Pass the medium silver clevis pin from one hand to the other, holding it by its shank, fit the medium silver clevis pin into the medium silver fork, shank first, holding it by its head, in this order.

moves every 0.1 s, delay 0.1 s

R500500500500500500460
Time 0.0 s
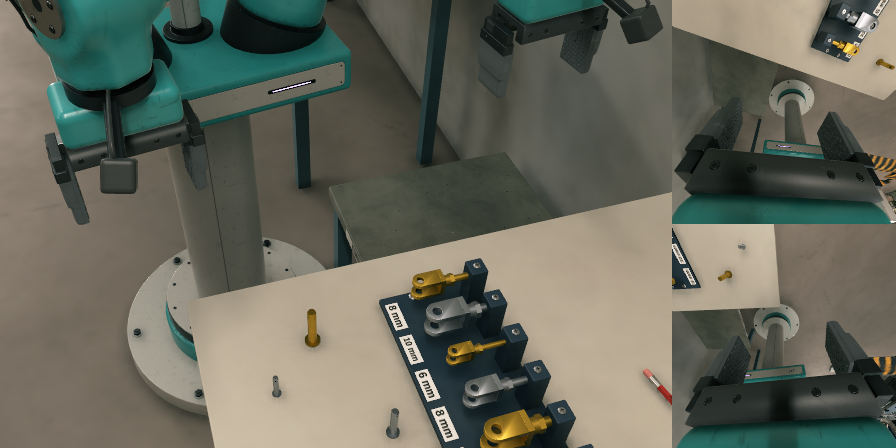C545 R458615371500600500409500458094 L553610413500600499409499457094

R504501498500500500460
R509503496500500500460
R518506492500500500460
R527508488500500500460
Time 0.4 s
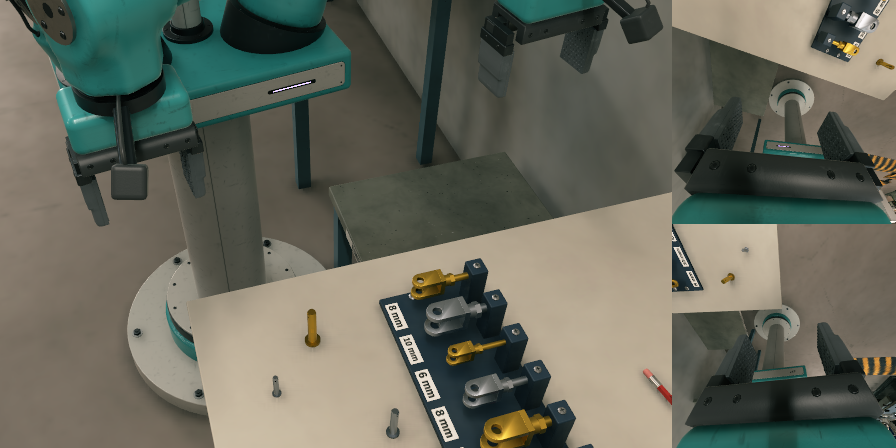C545 R460616370500600500409500458071 L553610413500600499410499457094

R536512484500500500462
R542514481
R545517480
R545518480
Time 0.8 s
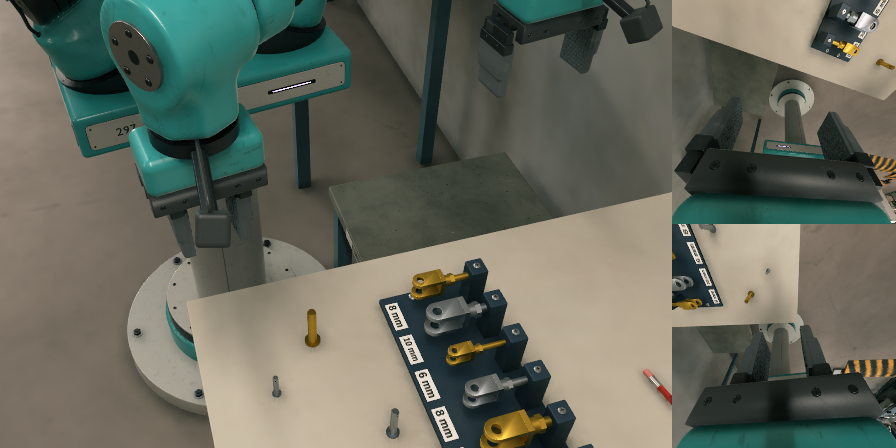C545 R477621362499600501409500458035 L553610413500600499410499457094

R542520481
R542521481
R541524481
R541527482
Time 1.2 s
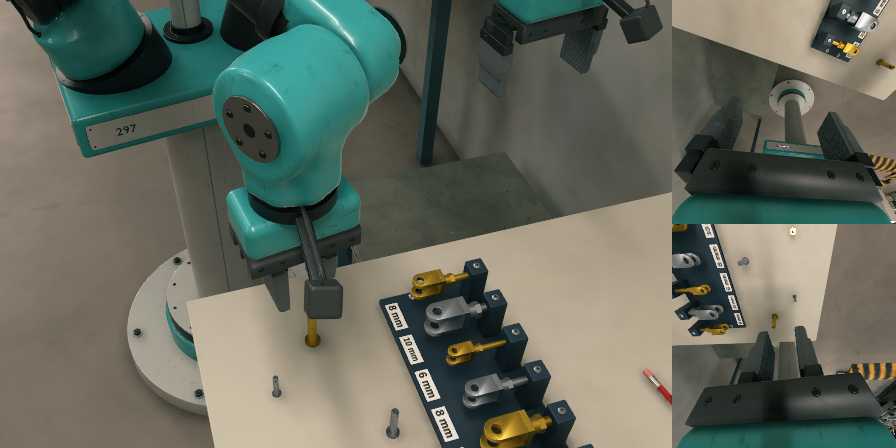C545 R496630354499600501409500458028 L553610413500600499409499457094

R538531483
R534535484
R527538487
R518537491499500499500
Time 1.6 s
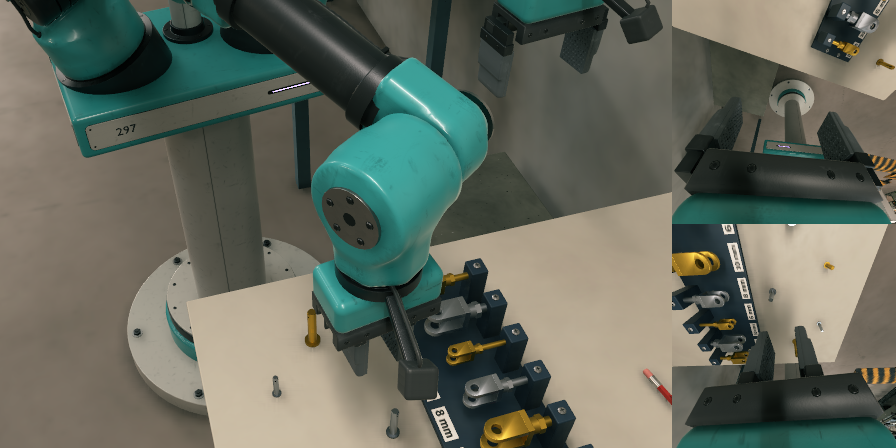C545 R511644347499600501409500458028 L553610413500600499410499457094

R510530495
R504520498
R502511500
hold
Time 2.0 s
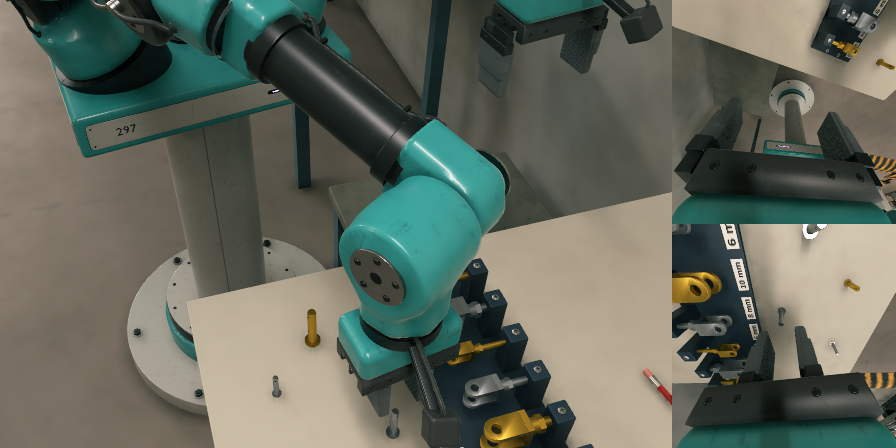C545 R515656345500600500409500458028 L553610413500600499409499457094

hold
hold
hold
R500502500
R501505500
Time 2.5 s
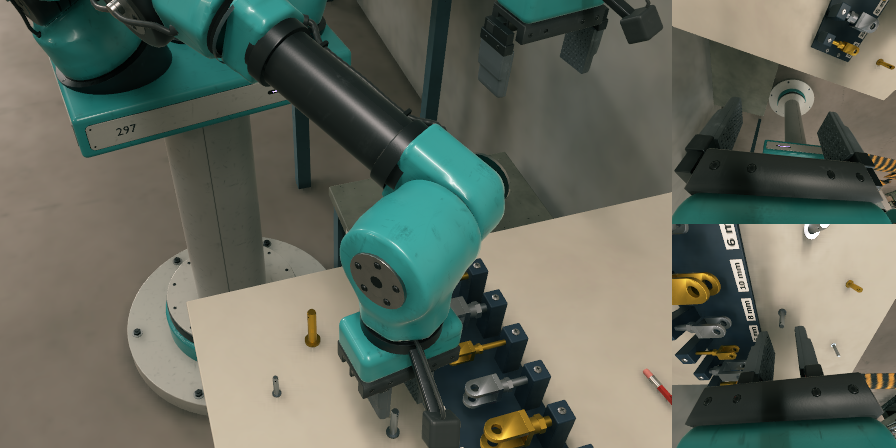C545 R515656345500600500409500458028 L553610413500600499410499457094

R501510500
R501513501
R501516501
R501517501
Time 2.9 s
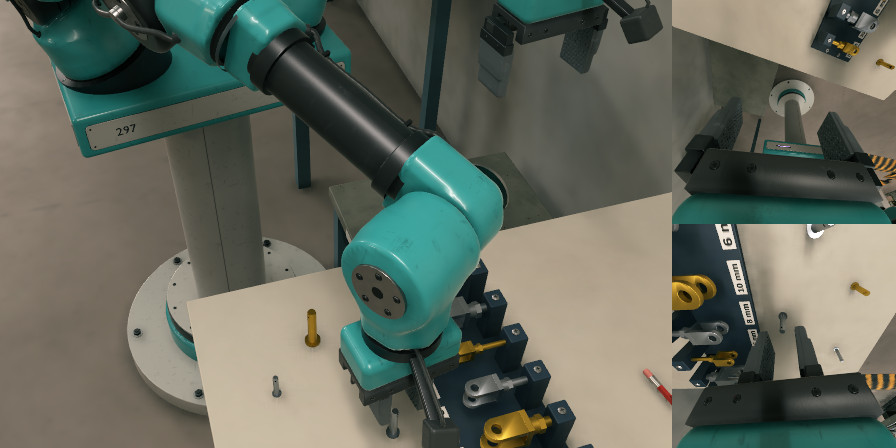C545 R516660346500600500409500458028 L553610413500600499410499457094

R501517500
R501514500
R500509500
R499505500
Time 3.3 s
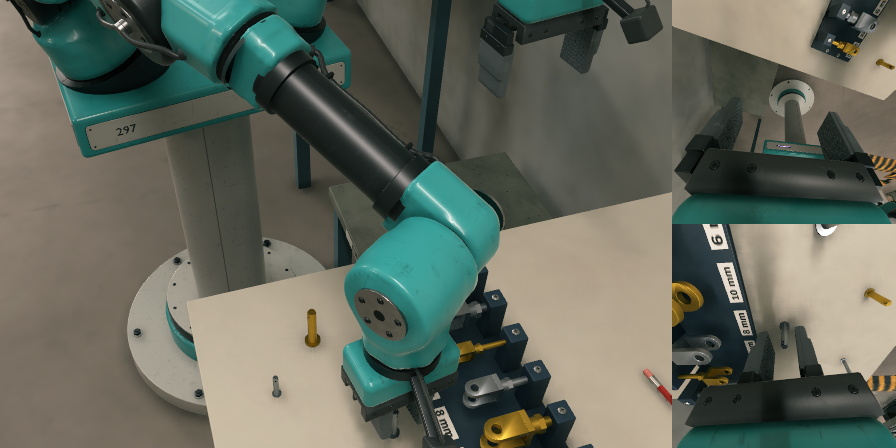C545 R516667346500600500409500458028 L553610413500600499410499457094

R500503500
hold
hold
R500500500500500500472
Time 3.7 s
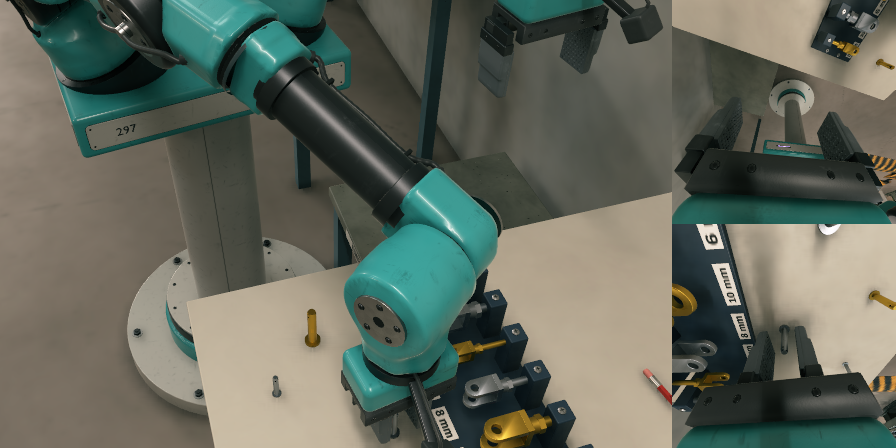C545 R516669346500600500409500458028 L553610413500600499410499457094

hold
hold
hold
hold
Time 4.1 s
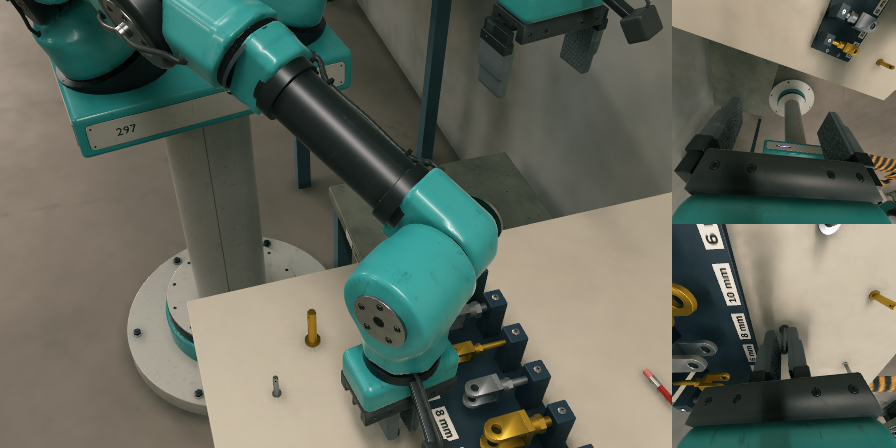C545 R516669346500600500409500458008 L553610413500600499410499457094

hold
hold
hold
R500496500 L499502497499500502460
R499492500 L497505493498500505460
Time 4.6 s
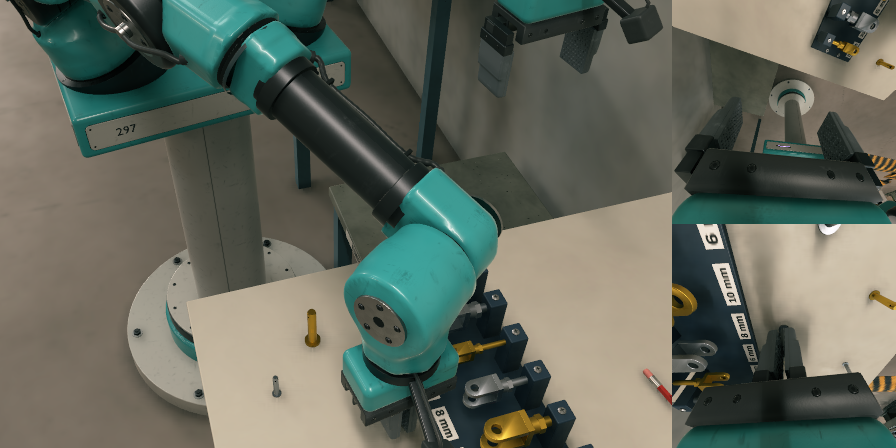C545 R516668346500600500409500458007 L553610413499600499410499457094

R499485500 L495508487496500508460
R498480501 L493510483494499512462
R497476502 L492513480492499515500
R497477503501500498500 L491514478492499516500
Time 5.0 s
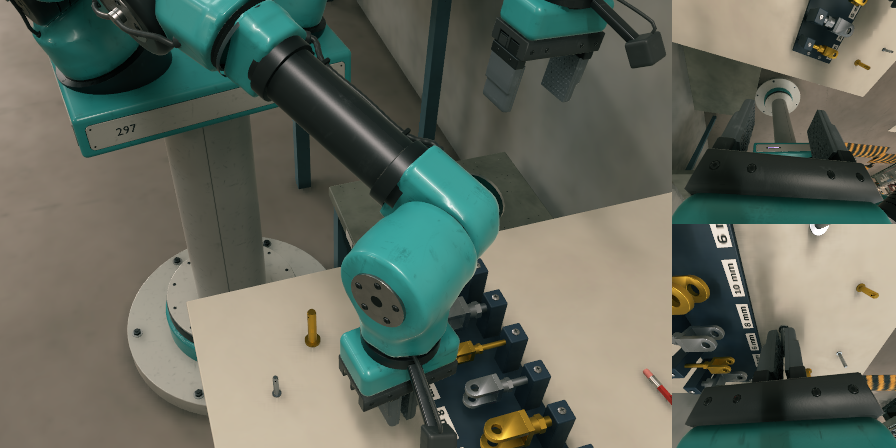C545 R515661346500600500409500458007 L550614407485599492411483457062

R497476504504500493500 L489513478492499516500
R496478506506500488500 L489512479491500516500
R496480506507500485500 L490511480491500517500
R496481506508500483500 L490510480492499517500
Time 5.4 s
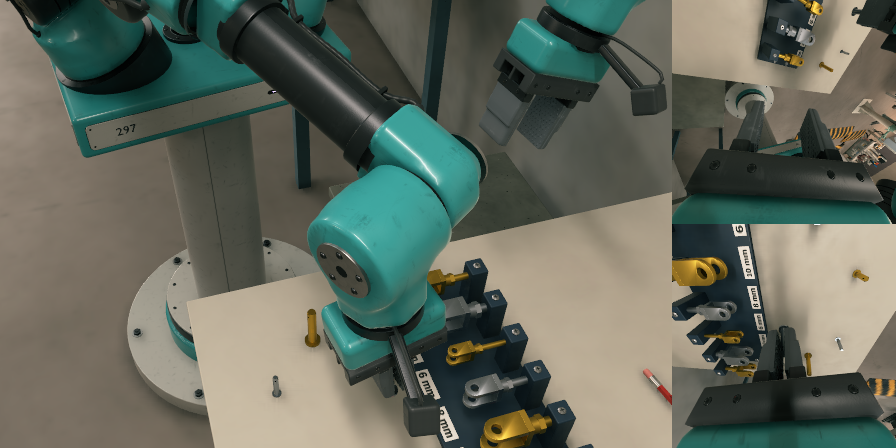C545 R514651348513599506410514458007 L545620397462590480419457461046

R495482506508500483500 L489509481492499516500
R495482507508500483500 L489508482492499516500
R495484508508499483500 L489507483492499516500
R494485508509499482500 L489506484492499516500
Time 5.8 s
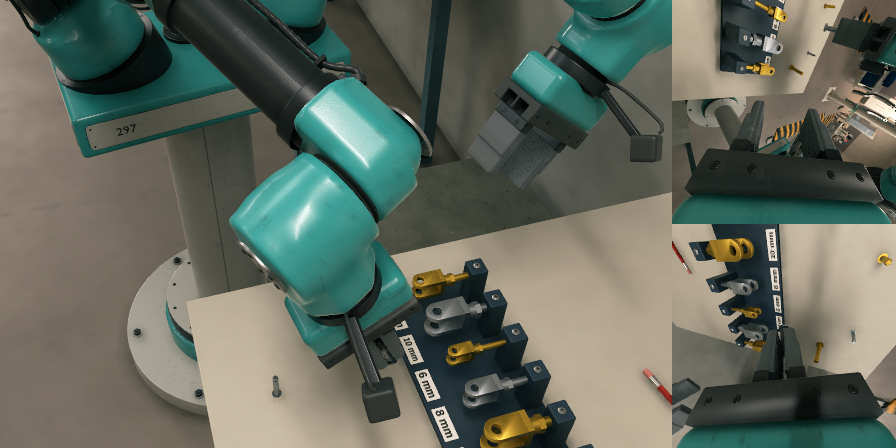C545 R512644351537591517417541462007 L541623389442575469433434466046

R494485508509500482500 L489506485492500516500
R494487508509500483500 L489506485492500516500
R495488508508500483500 L488504486492499516500
R495489508508500483500 L488504486492499516500
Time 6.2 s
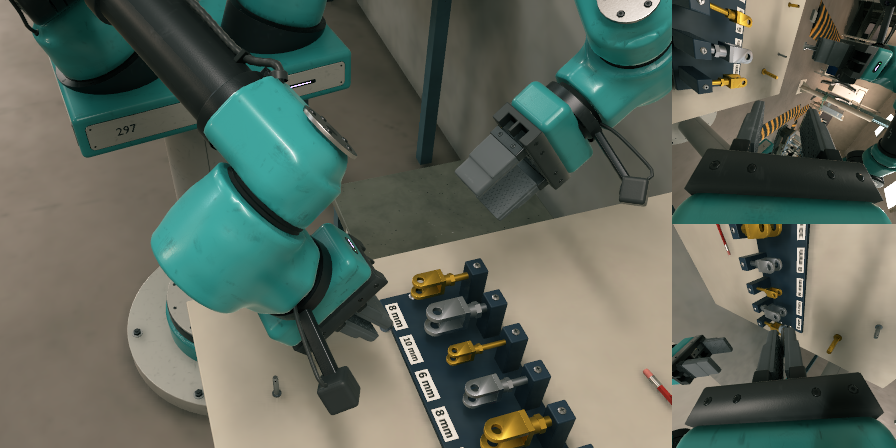C545 R510638355559576527431565468007 L536626382426555461450417475046

R496488508508500482500 L488503487492499516500
R497491508508499482500 L488503488492499516500
R497491508508499483500 L488502489492500516500
R498492508509500483500 L488501489492500516500
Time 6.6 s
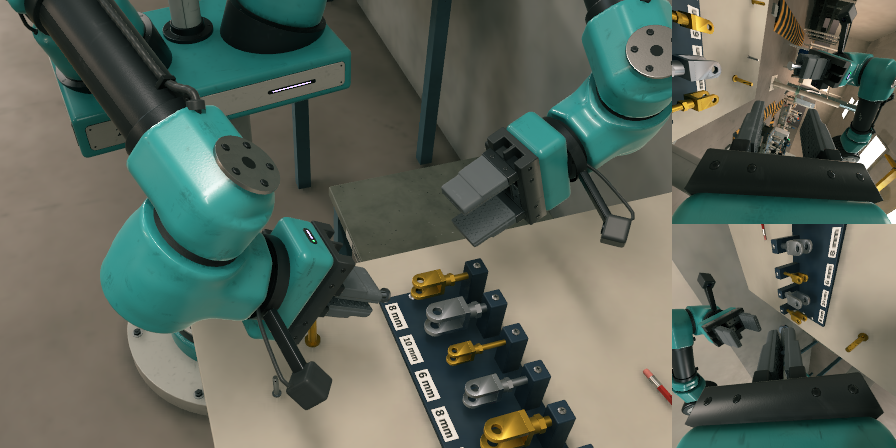C545 R508633358576555535451584477007 L530627376417531455472405486046

R499492507509500483500 L488500489492499516500
R501493507508499482500 L487500490492499516500
R502494507508499482500 L488500491494499512500
R503495506508500483500 L488501492496500508500
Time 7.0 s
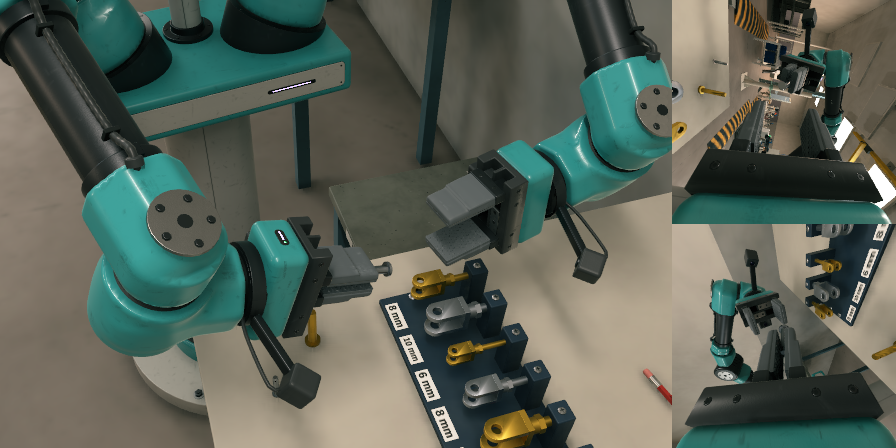C545 R508629362587529540474596488007 L525627372413506452495400497046

R504496505507500484500 L488500493
R504497504506500486500 L489501494499500502500
R503497503505500490500 L492500496
R502499501503500494500 L495501498
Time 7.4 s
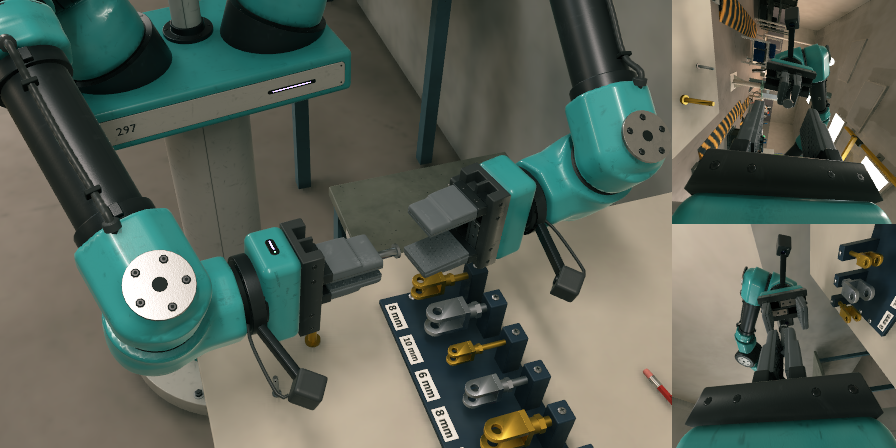C545 R510627364591505542496600498007 L520627369412500452500400500046

R502500501502500497500
hold
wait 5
L499499499
L497497497
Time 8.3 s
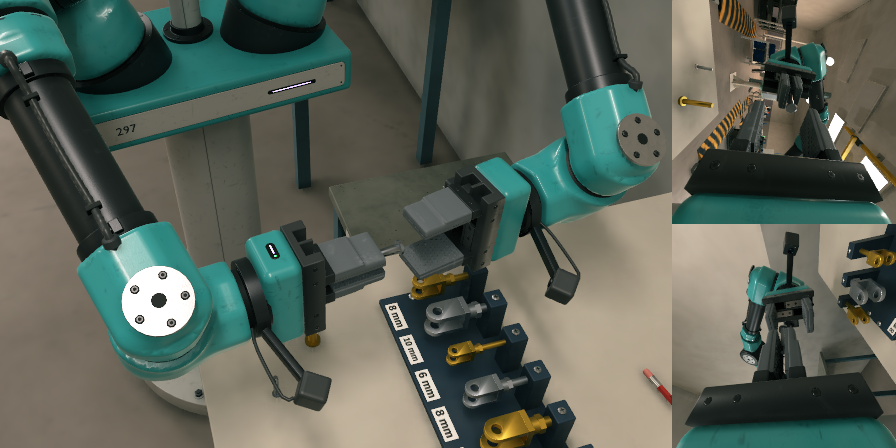C545 R511627364591500542500600500007 L519627368412500452500400500046

L495495495500501500500
L493495494500501500480
L493497495500501500500
L495498496
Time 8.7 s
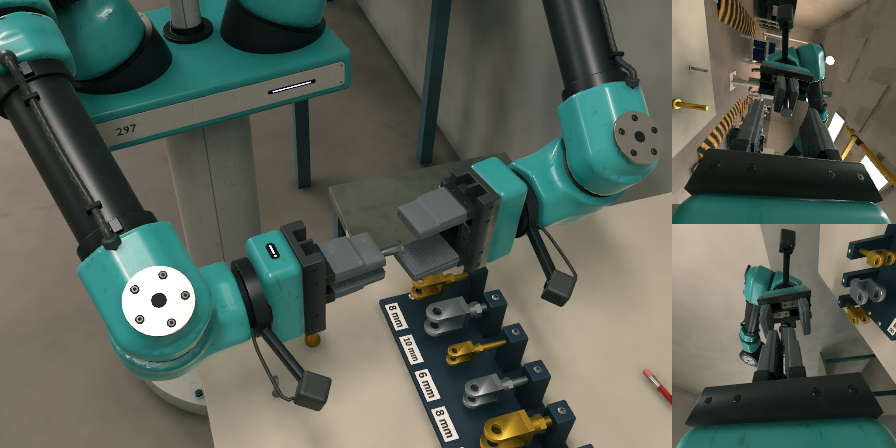C545 R511627364591500542500600500007 L517626367412500452500400500045

hold
hold
L500501500500500501483
L500500500
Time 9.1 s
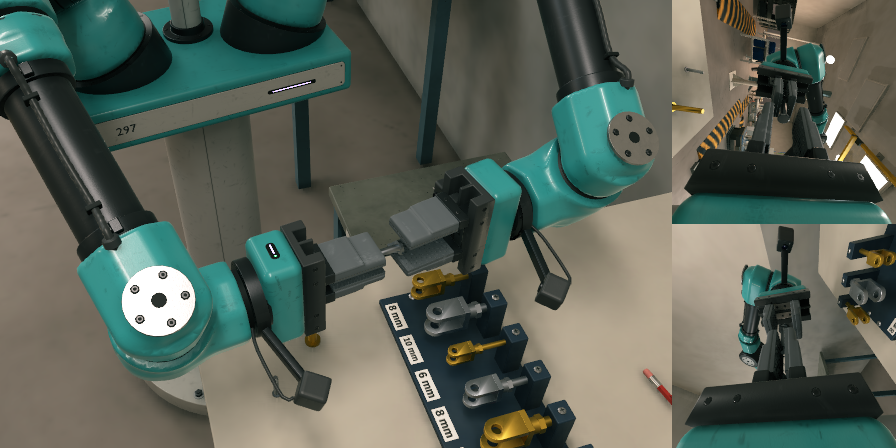C545 R511627364591500542500600500007 L516625366412500453500400500026

L500500500500500500500
hold
hold
L500500500500500500496
L500500500500500500504
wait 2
R500500500500500500521
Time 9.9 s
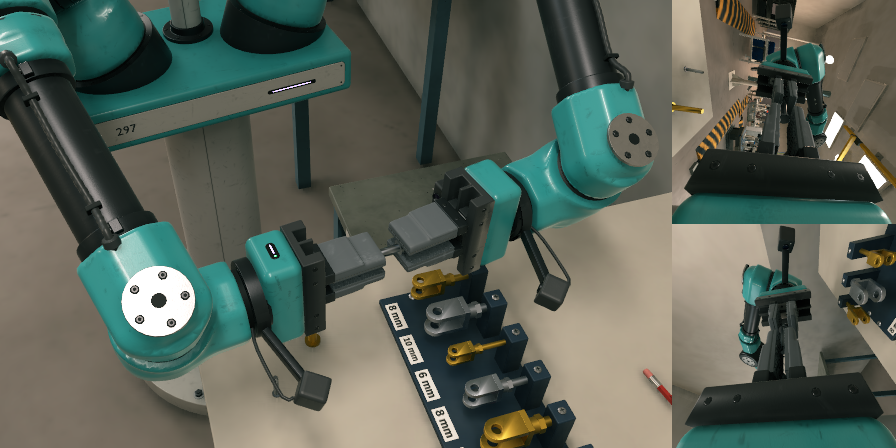C545 R511627364591500542500600500007 L516625366412499453501400500013

hold
hold
hold
hold
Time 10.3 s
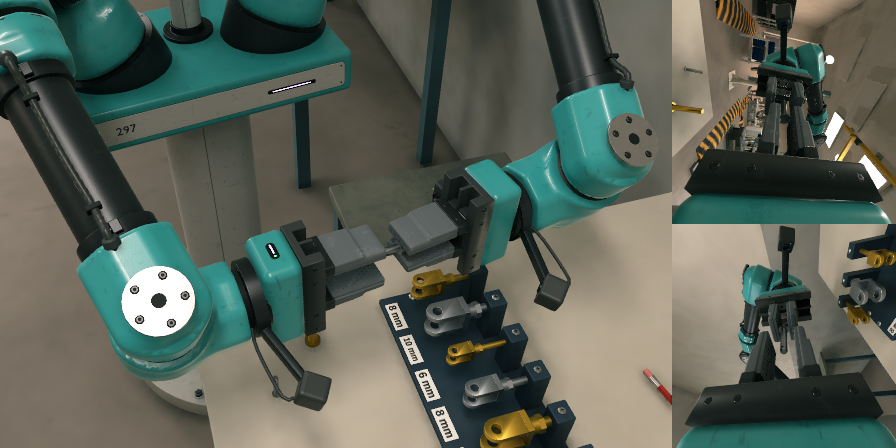C545 R511627364591500542500600500028 L516625366412499453501400500013

hold
R497500498 L501500501
R492500496 L503500501
R485500493 L505500500501500497500
R479500490 L508502498503500493500
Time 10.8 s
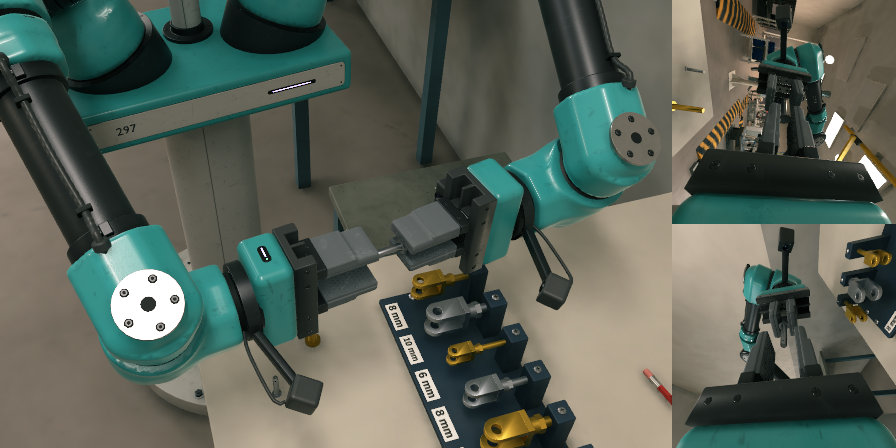C545 R508627363591500542500600500028 L517625366412500453500400500013

R477500489 L508503496505500489500
R478500490 L508504494507500486500
R481500492 L508503492507500484500
R482500492 L508504490507500483500
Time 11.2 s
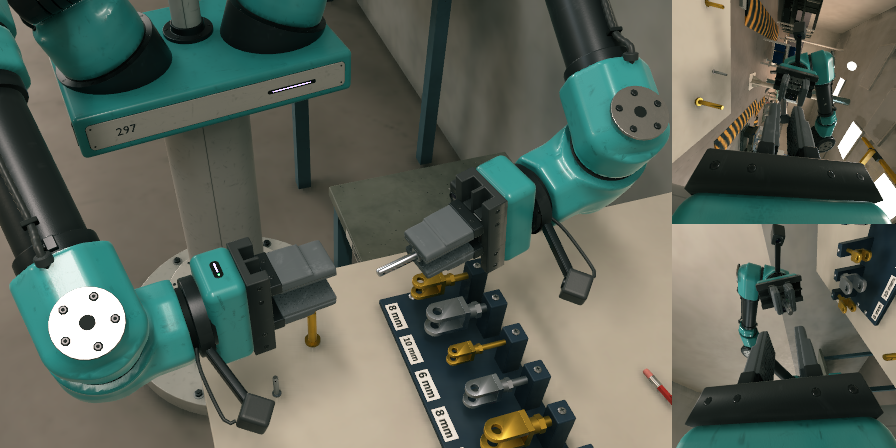C545 R499627358591500542500600500028 L520627364413519454483402492013

R483500492 L508504490507500483500
R484500492 L509504489508500483500
R486500493 L509504488508499483500
R487500494 L508505488507499483500
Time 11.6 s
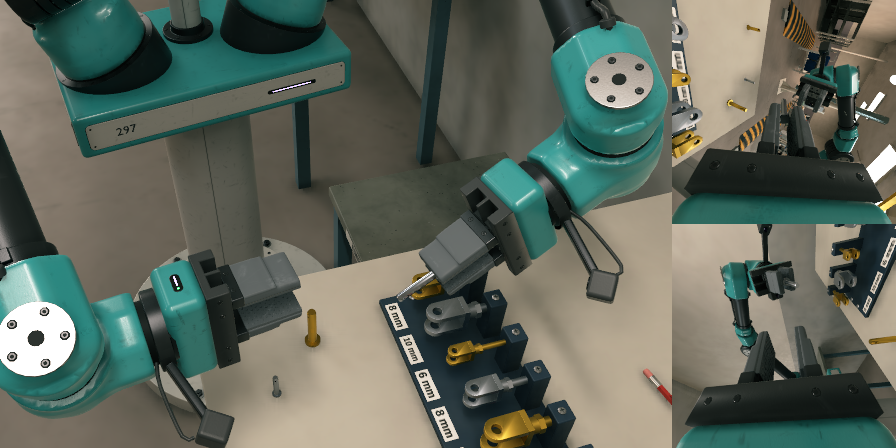C545 R491627355591500542500600500028 L524628359421545458459411481013

R488500495 L507506488507500483500
R489500495 L507506489508500483500
R490500495 L507506489507500483500
R491500496 L507506490507500483500
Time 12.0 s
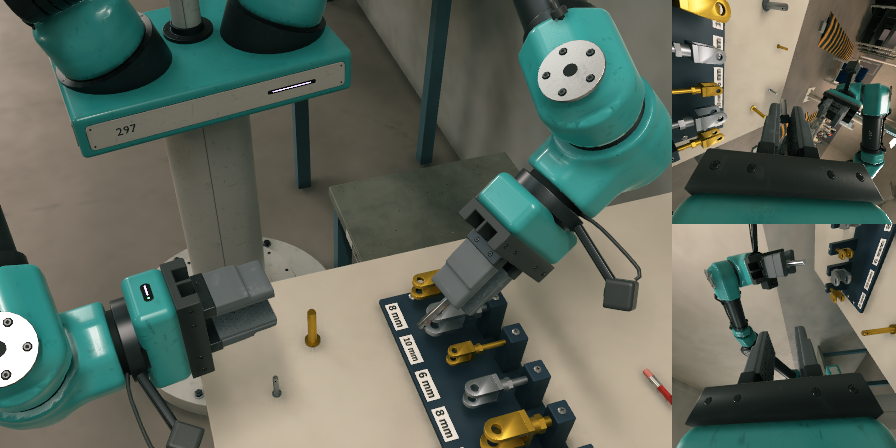C545 R486627353591500542500600500028 L528630354436568464438426472013

R493500496 L506507490508500483500
R494500497 L507506491508500483500
R495500498 L506508492507500483500
R495500498 L506507494507499483500
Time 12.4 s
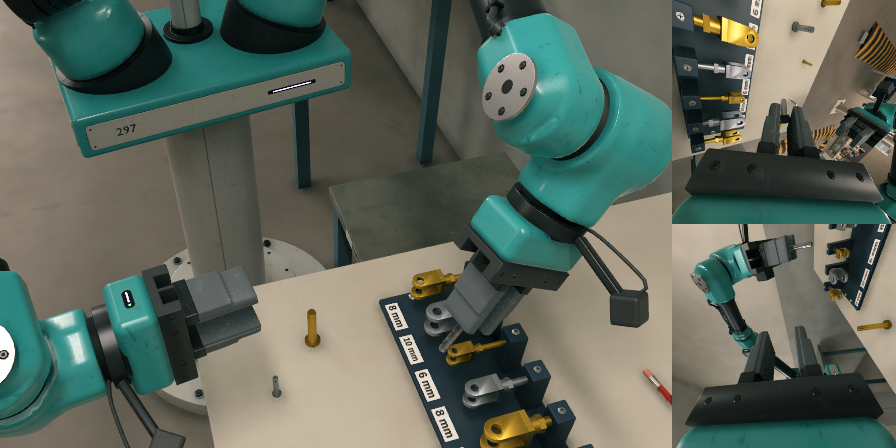C545 R483627351591500542500600500028 L531633350455585472422448465013

R497500498 L505507494508499483500
R498500499 L505508495508500483500
L504509497508500483500
L503509498508500483500
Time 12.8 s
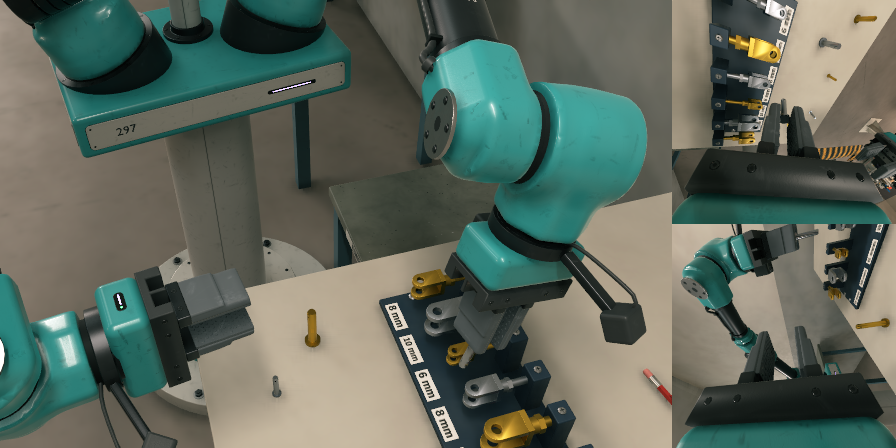C545 R482627351591500542500600500028 L533636348479596482413473459013

L503510499507500484500
L503511499506501486500
L503511499505500490500
L501510500503500495500
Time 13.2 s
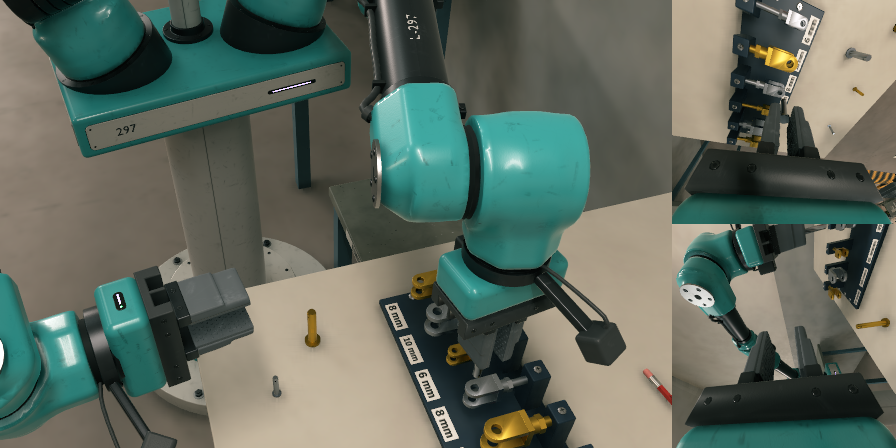C545 R482627351591500542500600500028 L535640347500600492409497458013

L500507500
L500505500
L500503500
hold
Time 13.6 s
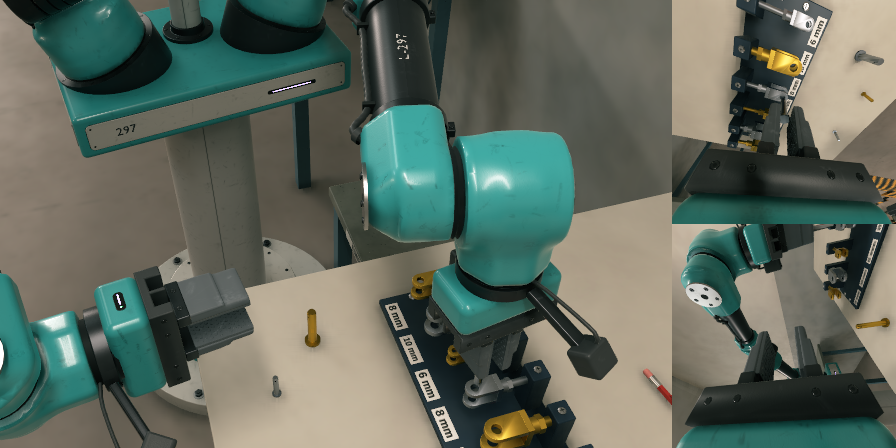C545 R482627351591500542500600500028 L535643347503600494409500458013

L500500500
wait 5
L500503502
L499505504
L500506503
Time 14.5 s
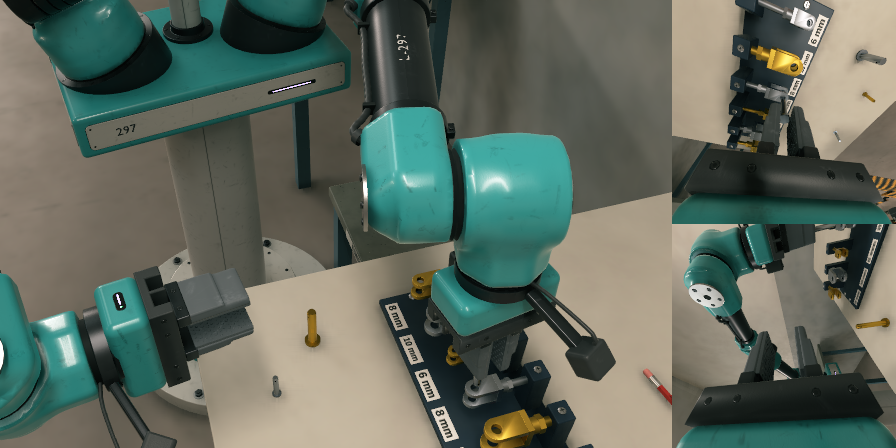C545 R482627351591500542500600500028 L535644348503600494409500458013

L500507501
L500507500
L500506500
L500507500
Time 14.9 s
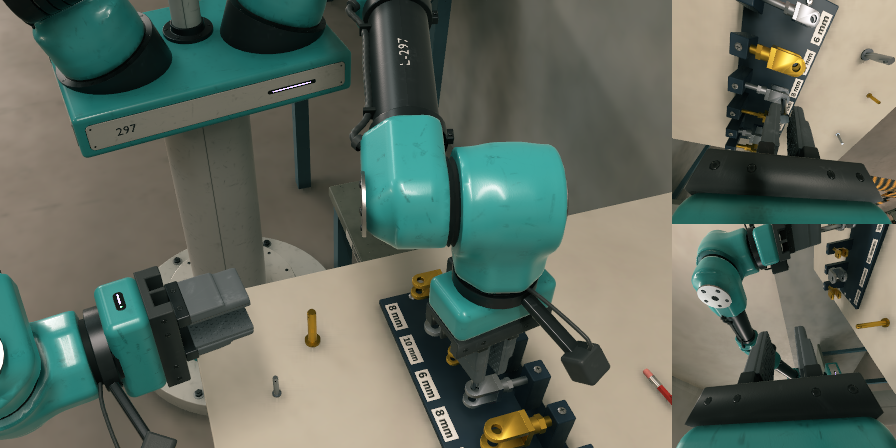C545 R482627351591500542500600500028 L535647348503600494409500458013

L500509500
L500509500
L500509500
L500509500
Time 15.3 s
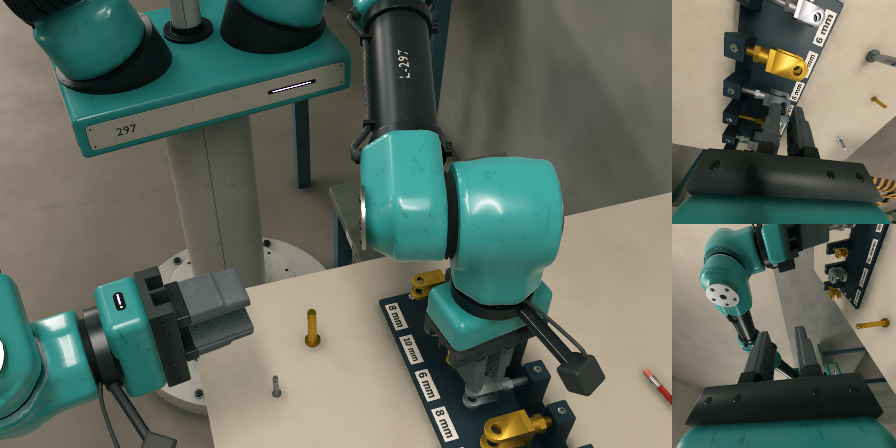C545 R482627351591500542500600500028 L535650348503600494409500458013

L500510500
L499511501
L499511500
L500506500
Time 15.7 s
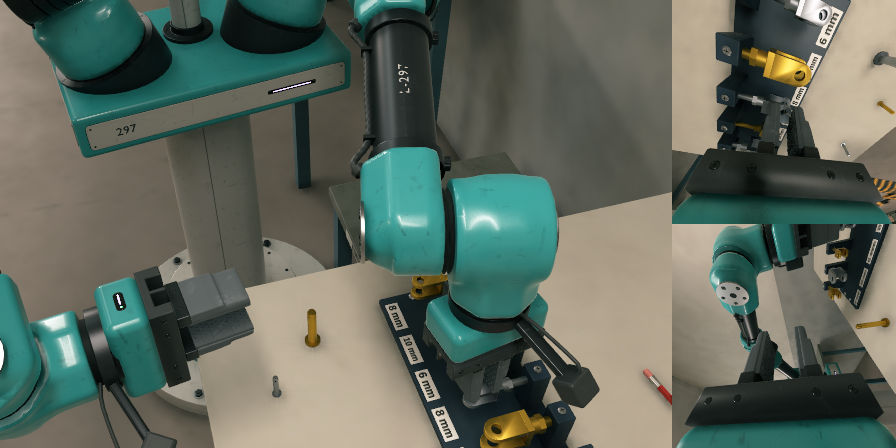C545 R482627351591500542500600500028 L535655348503600494409500458013

L500505500
hold
hold
L499501500500500500517
hold
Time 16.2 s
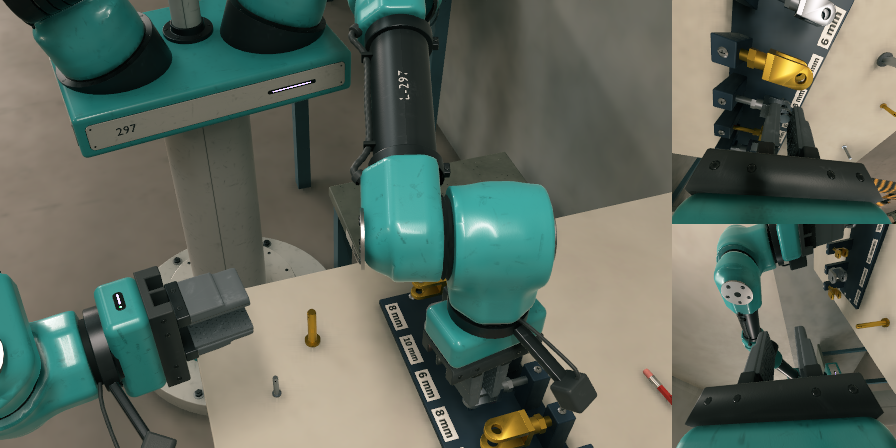C545 R482627351591500542500600500028 L535656348503600494409500458013

hold
hold
L502500500
R500500500 L501497500
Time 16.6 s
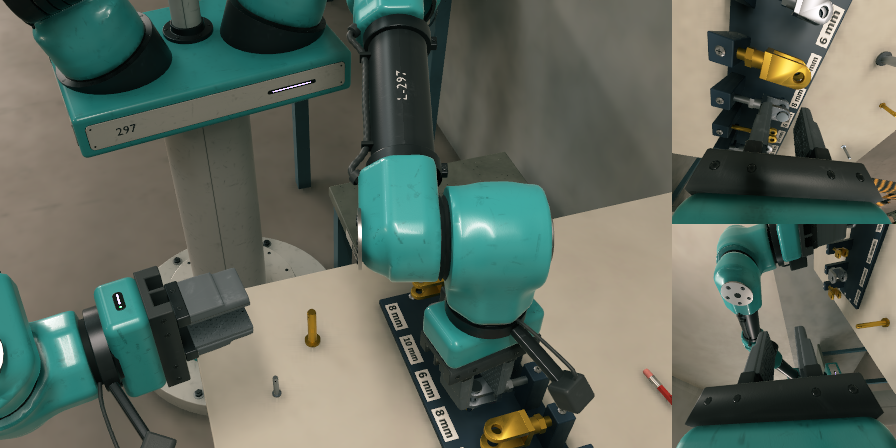C545 R482627351591500542500600500028 L535656348503600494409500458030

L500491501
L499482502
L499476503
L497470506
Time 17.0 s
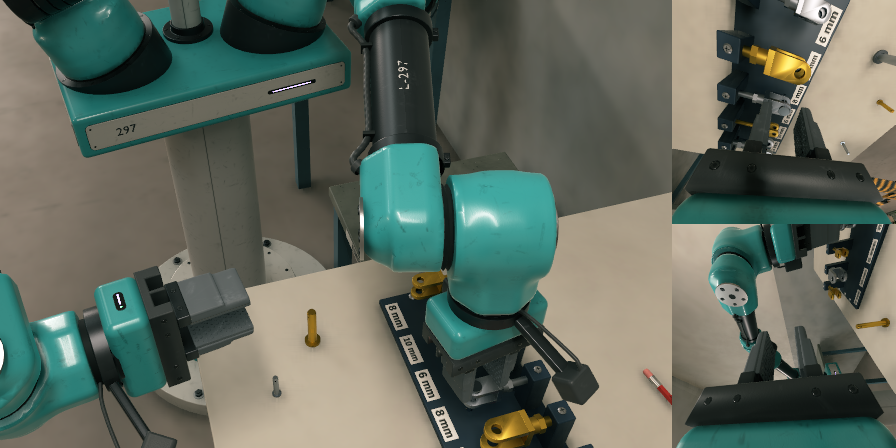C545 R482627351591500542500600500028 L535652349503600494409500458030

L496467509
L495469511
L494476511
L496483509
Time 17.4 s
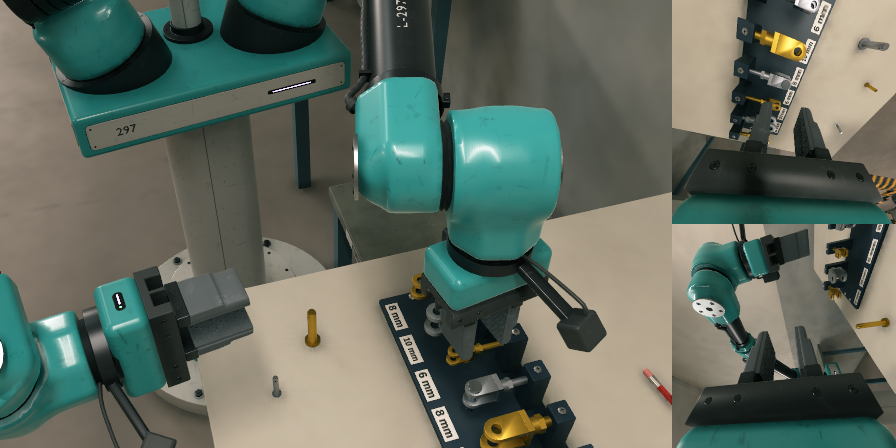C545 R482627351591500542500600500028 L533639352503600494409500458030

L498490506
L499496503
L499498501
hold
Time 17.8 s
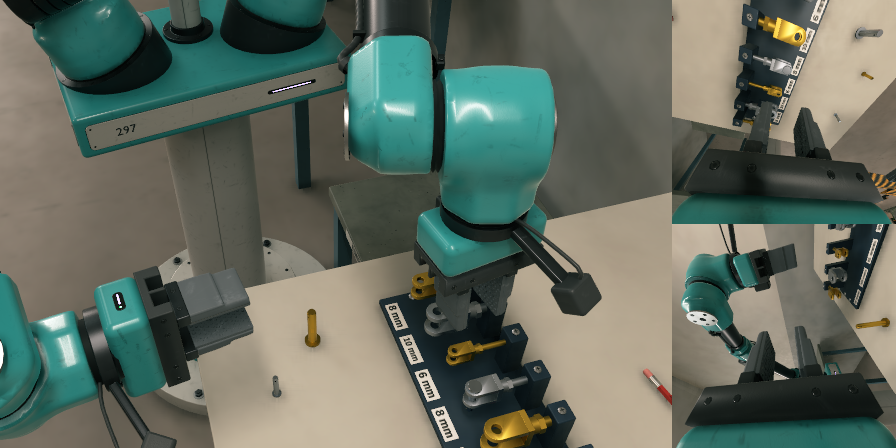C545 R482627351591500542500600500028 L532634355503600494409500458030

hold
hold
hold
hold
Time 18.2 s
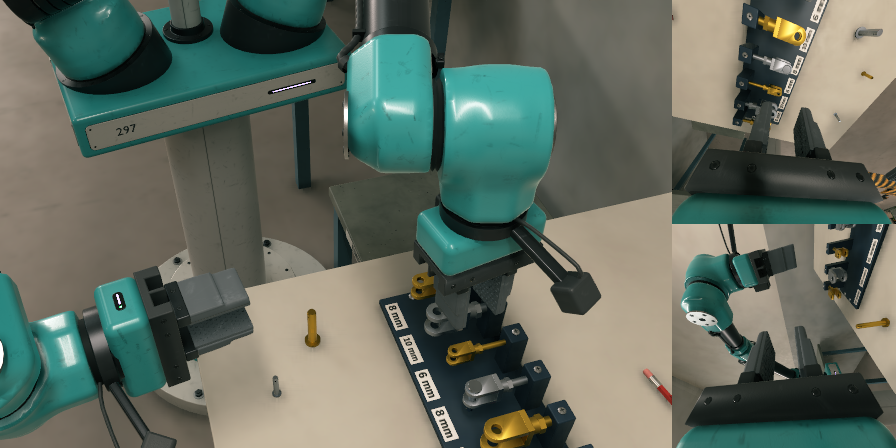C545 R482627351591500542500600500028 L532634355503600494409500458030

hold
hold
hold
hold
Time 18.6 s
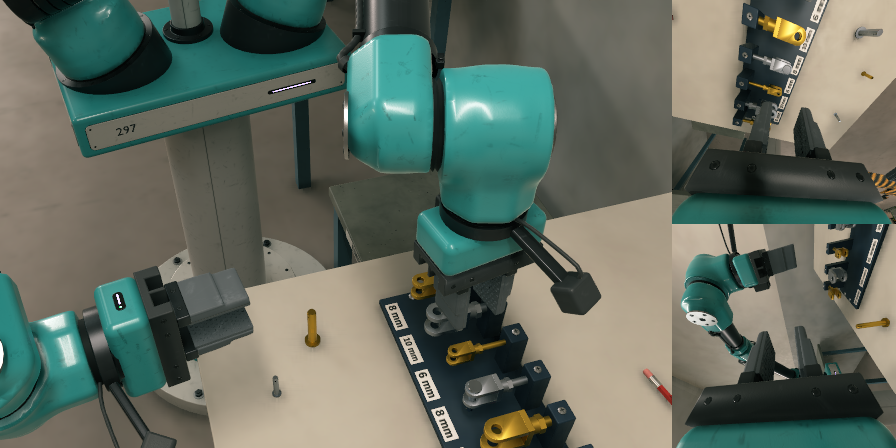C545 R482627351591500542500600500028 L532634355503600494409500458030

done
